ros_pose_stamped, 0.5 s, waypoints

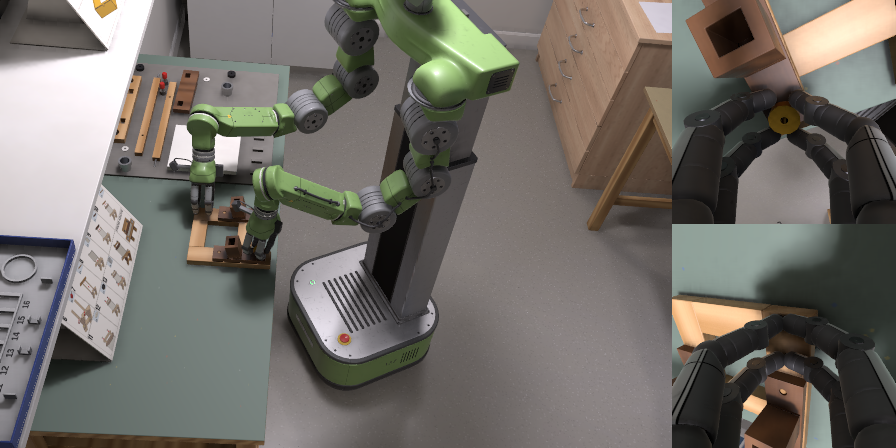R 539 -101 34, 18 36 -91, -41 -82 -40, 0, tips 18 -7 146, 18 6 145, -18 7 145, -18 -6 146. L 456 101 55, 8 -3 -100, -79 -62 -5, 9, tips 18 11 147, 18 -14 147, -18 -10 147, -18 11 147. Base. Camera 945 1208 1579, -36 -55 -76, -89 44 10
right_pose: {position: {x: 0.5387, y: -0.1015, z: 0.0338}, orientation: {x: -0.953, y: 0.223, z: -0.047, w: 0.202}}
right_gripper: {position: 0.0000}
right_thumb: {thumb_x: 0.0182, thumb_y: -0.0069, thumb_z: 0.1458}
right_index: {index_x: 0.0184, index_y: 0.0063, index_z: 0.1450}
right_middle: {middle_x: -0.0184, middle_y: 0.0066, middle_z: 0.1449}
right_ring: {ring_x: -0.0184, ring_y: -0.0062, ring_z: 0.1459}
left_pose: {position: {x: 0.4560, y: 0.1008, z: 0.0553}, orientation: {x: -0.898, y: 0.439, z: -0.044, w: 0.004}}
left_gripper: {position: 0.0094}
left_thumb: {thumb_x: 0.0185, thumb_y: 0.0112, thumb_z: 0.1467}
left_index: {index_x: 0.0184, index_y: -0.0142, index_z: 0.1466}
left_middle: {middle_x: -0.0184, middle_y: -0.0099, middle_z: 0.1470}
left_ring: {ring_x: -0.0184, ring_y: 0.0109, ring_z: 0.1469}
base: {forward: 0.0000, left: 0.0000, turn_left: 0.000}

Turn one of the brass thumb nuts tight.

right_pose: {position: {x: 0.5391, y: -0.1003, z: 0.0297}, orientation: {x: -0.953, y: 0.223, z: -0.046, w: 0.202}}
right_gripper: {position: 0.0005}
right_thumb: {thumb_x: 0.0182, thumb_y: -0.0054, thumb_z: 0.1450}
right_index: {index_x: 0.0184, index_y: 0.0054, index_z: 0.1450}
right_middle: {middle_x: -0.0184, middle_y: 0.0056, middle_z: 0.1439}
right_ring: {ring_x: -0.0184, ring_y: -0.0032, ring_z: 0.1439}
left_pose: {position: {x: 0.4566, y: 0.1005, z: 0.0539}, orientation: {x: -0.763, y: 0.644, z: -0.042, w: 0.014}}
left_gripper: {position: 0.0000}
left_thumb: {thumb_x: 0.0186, thumb_y: 0.0019, thumb_z: 0.1432}
left_index: {index_x: 0.0184, index_y: -0.0023, index_z: 0.1416}
left_middle: {middle_x: -0.0184, middle_y: 0.0042, middle_z: 0.1408}
left_ring: {ring_x: -0.0184, ring_y: -0.0030, ring_z: 0.1411}
base: {forward: -0.0003, left: 0.0000, turn_left: 0.000}
